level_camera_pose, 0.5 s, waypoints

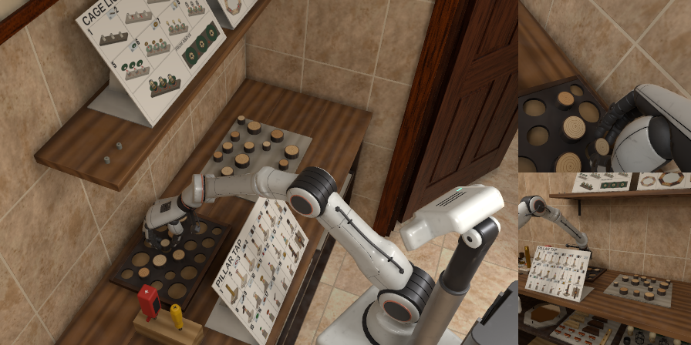R -299 1469 1021, -3 100 0, -100 -3 2, 24, tips 22 42 176, 34 87 178, 8 88 178, -14 61 80, -31 59 73. Base. Camera 1523, 1 74 67, 100 -1 0
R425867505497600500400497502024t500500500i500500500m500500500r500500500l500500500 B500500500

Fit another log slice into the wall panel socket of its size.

R425871505497600500400497502010t500511497i500494498m500495498l501500501
